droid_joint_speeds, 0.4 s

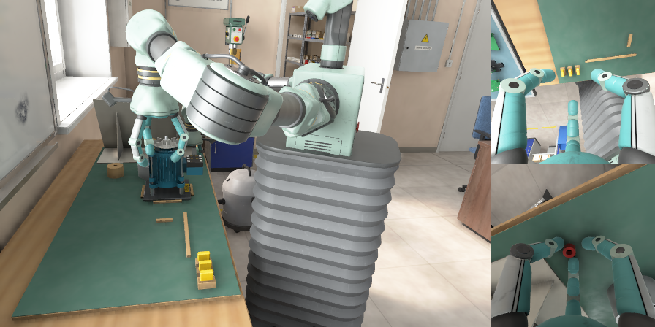R joints 83 34 -106 76 -115 82 132, 569 -243 28, 0 0 -100, 38 92 0, 31, tips 0 -24 146, 20 12 146, -20 12 146. L joints 145 79 -123 122 -117 129 -42, 329 411 317, 0 0 -100, 79 -62 0, 59, tips 0 38 147, 33 -19 146, -33 -19 146. Torso joints 449. Base. Camera -54 1015 576, 27 -89 -36, -95 -31 6

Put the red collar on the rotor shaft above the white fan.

[0.01, 0.00, 0.00, -0.05, 0.02, 0.01, -0.06, 0.78, 0.000, 0.000, 0.000, 0.000, 0.000, 0.000, 0.000, 0.000, 0.000, 0.00, 0.00, 0.00, 0.00, 0.00, 0.00, 0.00, 0.58, 0.000, 0.000, 0.000, 0.000, 0.000, 0.000, 0.000, 0.000, 0.000, 0.000, 0.000, 0.000, 0.000]
